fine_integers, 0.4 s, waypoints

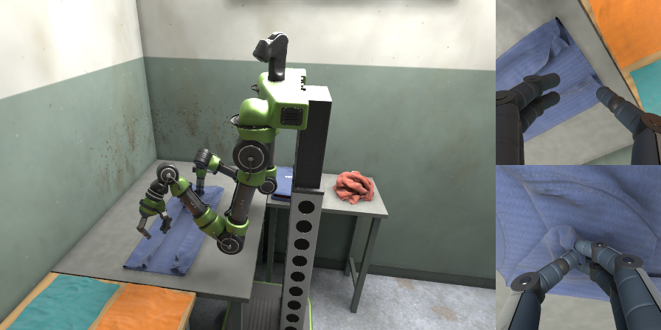R 424 -232 896, 14 0 -99, -26 97 -3, 0, tips 0 -5 145, 12 5 147, -12 2 147. L 426 287 1022, 1 0 -100, 64 77 0, 40, tips 0 29 145, 12 -28 147, -12 -28 146. Base. Camera -32 1111 1760, 13 -88 -46, -99 -15 2
42358,-23212,89592,-3914,29796,-260,0,0,-518,14536,1151,506,14731,-1152,221,14710,42607,28730,102204,10734,29459,19,4032,0,2910,14530,1151,-2849,14674,-1152,-2816,14645,0,0,0

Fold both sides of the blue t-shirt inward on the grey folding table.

38881,-22888,89159,-3708,28347,-468,0,0,2482,12482,1152,-2107,13211,-1152,-2307,13198,42596,28750,102162,10734,29458,22,4047,0,2971,14524,1151,-2936,14616,-1152,-2959,14603,-39,6,0
